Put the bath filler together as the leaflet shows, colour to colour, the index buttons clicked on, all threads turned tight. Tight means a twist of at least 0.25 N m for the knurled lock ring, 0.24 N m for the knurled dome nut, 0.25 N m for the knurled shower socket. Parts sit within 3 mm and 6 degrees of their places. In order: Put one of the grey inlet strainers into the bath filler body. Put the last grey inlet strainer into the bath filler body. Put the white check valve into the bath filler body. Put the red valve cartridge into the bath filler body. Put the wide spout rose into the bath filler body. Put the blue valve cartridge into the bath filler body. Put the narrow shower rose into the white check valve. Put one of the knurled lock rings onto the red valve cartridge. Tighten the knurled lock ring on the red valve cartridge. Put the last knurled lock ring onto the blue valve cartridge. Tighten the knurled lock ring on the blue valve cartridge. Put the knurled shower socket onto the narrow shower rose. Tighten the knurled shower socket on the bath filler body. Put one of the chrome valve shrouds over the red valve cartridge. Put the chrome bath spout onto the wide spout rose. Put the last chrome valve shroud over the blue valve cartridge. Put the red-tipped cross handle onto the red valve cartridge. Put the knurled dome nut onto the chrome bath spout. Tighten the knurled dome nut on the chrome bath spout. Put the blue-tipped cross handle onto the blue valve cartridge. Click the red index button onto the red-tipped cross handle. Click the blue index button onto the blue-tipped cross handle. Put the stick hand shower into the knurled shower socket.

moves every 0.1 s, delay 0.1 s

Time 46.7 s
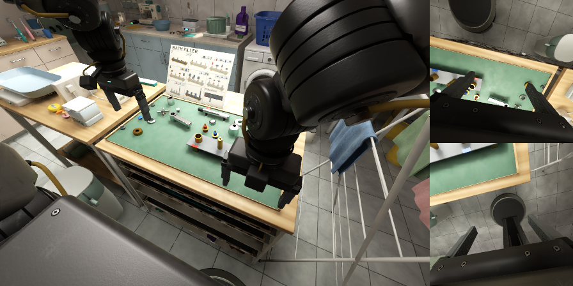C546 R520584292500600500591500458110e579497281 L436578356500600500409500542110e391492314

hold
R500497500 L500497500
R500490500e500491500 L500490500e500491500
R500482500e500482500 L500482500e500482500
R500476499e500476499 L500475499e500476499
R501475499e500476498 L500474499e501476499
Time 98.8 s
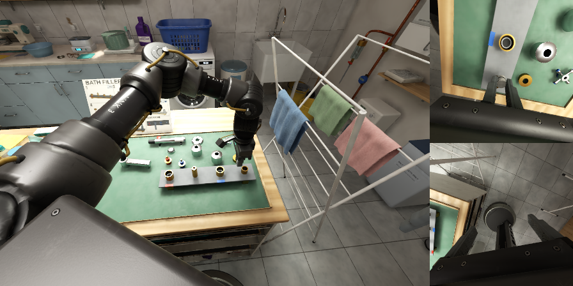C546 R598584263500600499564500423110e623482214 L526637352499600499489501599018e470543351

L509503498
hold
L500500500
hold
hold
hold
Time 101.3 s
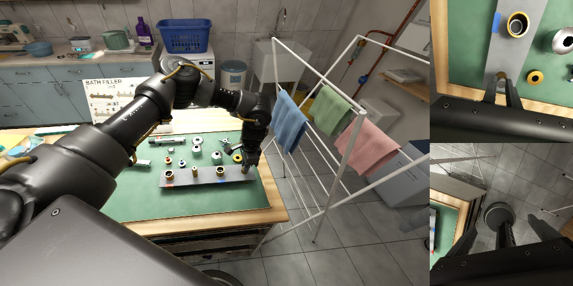C546 R598584263500600499564500423110e623482214 L531644352500600500489500599018e476549350

L498490500e497489501
L494482501500500500521
L486482503
L477487504
L466492507
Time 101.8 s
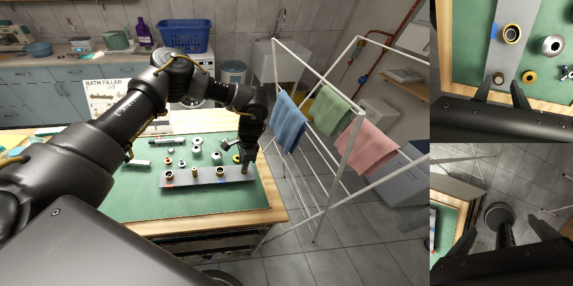C546 R598585263500600499564500423110e623482215 L527639352500600500489500599040e472545351

L456495510
L449498512
L446499511e448495506
L445499511e450493502
L446500511
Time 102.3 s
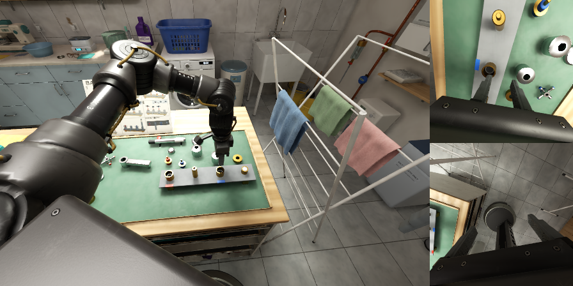C546 R598584263500600499564500423110e624482214 L502637358500600500489500599040e450542355

L446501511
L446503512
L446504512
L446505512e454501490
L446505511e454500487
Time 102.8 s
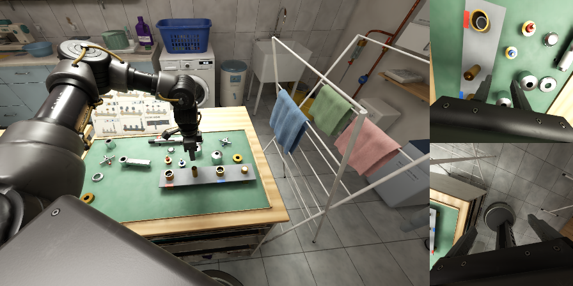C546 R598584263500600499564500423110e623482214 L473637364500600500489500599040e422542353

L448506511e459503486
L453507509
L460507509
L471507507
L480505505
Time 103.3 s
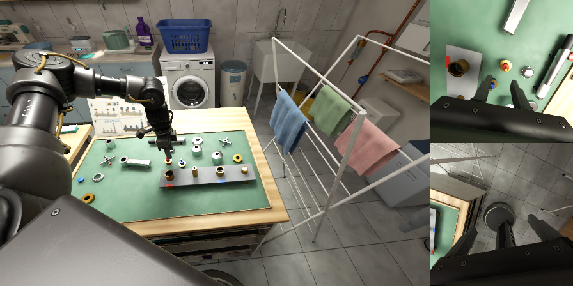C546 R598584263500600500564500423110e624482214 L449641370500600500489500599040e401544346

L490503502
hold
hold
hold
hold
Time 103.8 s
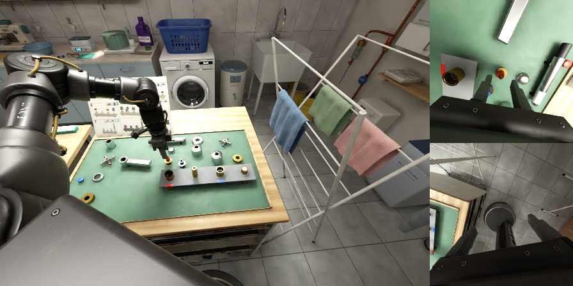C546 R598584263500600499564500423110e623482214 L445642371500600500489500599040e397545345

L501506500
L501513499
L501517499
L501517500
L501516500
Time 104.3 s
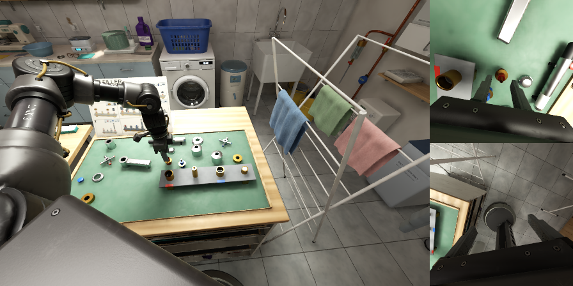C546 R598584263500600499564500423110e623482214 L445648370500600500489500599040e399547345

L500513500
L500509500
L500506500
L500503499
hold
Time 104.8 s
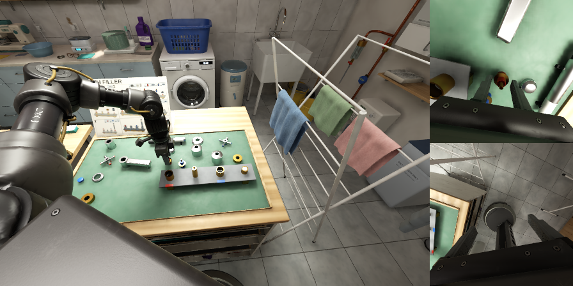C546 R598584263500600499564500423110e623482214 L445653370500600500489500599040e400551346

L500500500
L500500500500500500460
hold
hold
hold
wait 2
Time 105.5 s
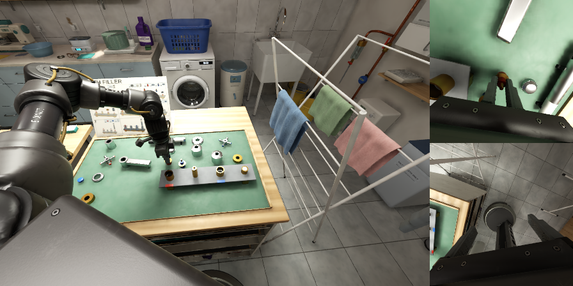C546 R598584263500600499564500423110e623482214 L445654370500600500489500599017e400551346

hold
hold
L500488499e499490499
L501477496
L503469489
L505467482
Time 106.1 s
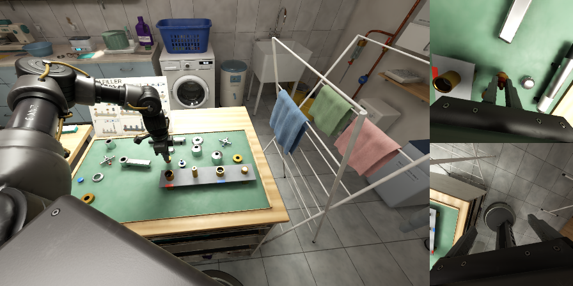C546 R598584263500600499564500423110e623482214 L446647369500600500489500599017e399548345

L507467478
L507471476
L508479475
L508488474
L509496472e503495501
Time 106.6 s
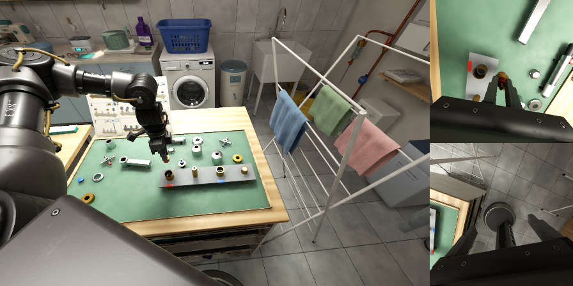C546 R598584263500600499564500423110e623482214 L449633357500600500489500599017e395541343

L509502471e506498503
L508505476e507501504
L506506482
L502504491
hold
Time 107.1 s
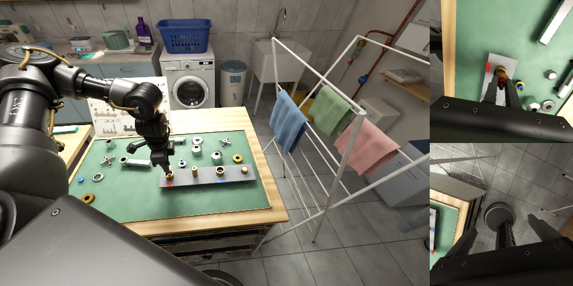C546 R598584263500600499564500423110e623482214 L453635345500600500489500599017e398541344

hold
hold
hold
hold
L500502500
L500505501
